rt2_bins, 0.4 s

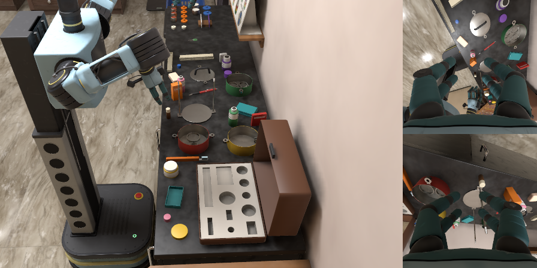R 316 30 148, 33 9 -94, -26 97 0, 32, tips 19 -24 131, 19 24 131, -19 24 131, -19 -24 131. L 410 370 373, -3 -7 -100, 91 -41 0, 48, tips 19 32 131, 19 -32 131, -19 -32 131, -19 32 131. Base. Camera 417 -1136 1013, 3 74 -68, 100 -4 0

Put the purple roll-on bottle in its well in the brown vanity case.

0 144 158 93 127 128 130 182 128 128 128 128 128 128 128 128 128 128 128 128 150 142 94 121 132 180 144 128 128 128 128 128 128 128 128 128 128 128 128 128 128 128
